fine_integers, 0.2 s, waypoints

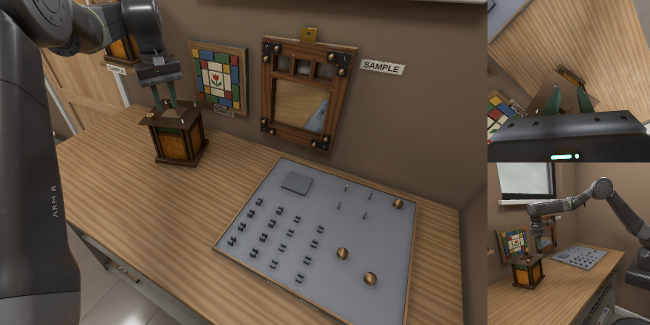R 635 370 251, 0 0 -100, -86 52 0, 32. Base. Camera 187 -161 596, 64 40 -66, 50 -86 -3
63548,37036,25051,15439,-27351,14,3183,0,0,0

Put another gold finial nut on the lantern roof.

63538,37150,24997,15444,-27339,31,3183,-109,-4978,5
